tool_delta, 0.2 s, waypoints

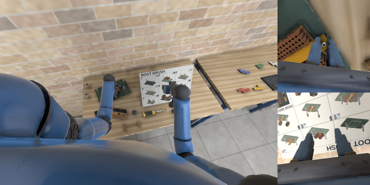R 192 621 408, -4 77 64, -100 0 -5, 48. L -202 830 465, 0 100 -1, -29 0 -96, 17. Base. Head 17 59. Camera 875, 0 86 51, 100 0 0

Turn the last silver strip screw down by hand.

R500500500 L500501500500500442500 B500500500
